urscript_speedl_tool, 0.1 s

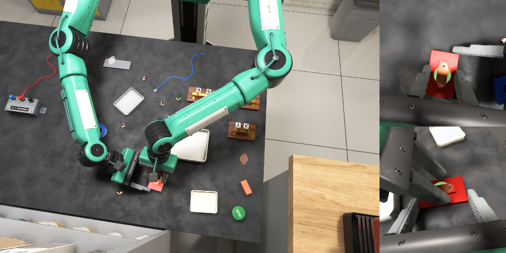R -137 864 143, 78 58 -23, -28 0 -96, 79. L -112 849 136, -13 91 -39, -96 -1 29, 39. Base. Camera 880, 0 94 35, 100 0 0

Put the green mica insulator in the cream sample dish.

speedl(in_tool([0.000, 0.000, 0.000, 0.00, 0.00, 0.00]), a=5) # right
rq_move(85) # right
speedl(in_tool([-0.014, 0.002, 0.022, 0.00, 0.00, 0.00]), a=5) # left
rq_move(171) # left
set_base([0.000, 0.000, 0.00])
